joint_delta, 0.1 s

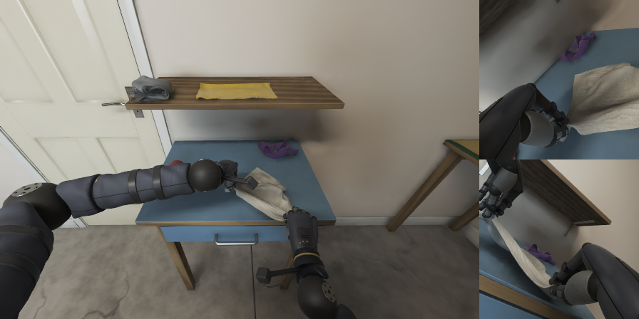R joints -10 24 -33 133 -52 -52 62, 470 -146 845, 75 -2 -66, 65 -7 75, 0, tips 14 38 125, 21 47 125, 3 48 126, -13 47 122, -28 49 110. L joints 77 31 -85 110 34 -72 71, 572 26 879, 20 -5 -98, -95 24 -21, 0, tips 14 -37 125, 22 -49 125, 4 -48 125, -13 -47 122, -28 -49 109. Torso joints 605. Base. Head 0 38. Camera 136 0 1329, 79 0 -62, 0 -100 0

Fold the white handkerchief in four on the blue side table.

R572512500546674423400500t503515494i499494497m501495498r500501500l500500500 L512540508546507488502500t502484495i499507498m501504498r500500500l500499500 B500500500 E500500
